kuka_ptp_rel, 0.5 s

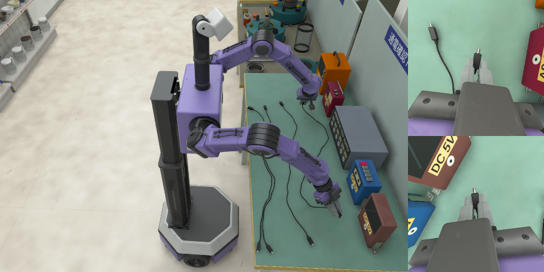R joints 135 27 12 103 63 43 -68, 601 -367 67, 50 -36 -79, -72 -68 -14, 12. L joints 133 -12 -4 90 -7 -55 124, 555 298 75, 2 46 -89, 100 -4 0, 12. Torso joints 741. Base. Camera 165 -1091 1204, -7 70 -71, 100 8 -2

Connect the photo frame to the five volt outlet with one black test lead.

R: PTP_REL {A1 0.55, A2 6.71, A3 -2.08, A4 -1.22, A5 -10.54, A6 -16.12, A7 -2.81}
R: GRIP(0.5)
L: PTP_REL {A1 3.55, A2 0.49, A3 7.13, A4 5.68, A5 -15.87, A6 13.59, A7 -16.44}
L: GRIP(0.9)
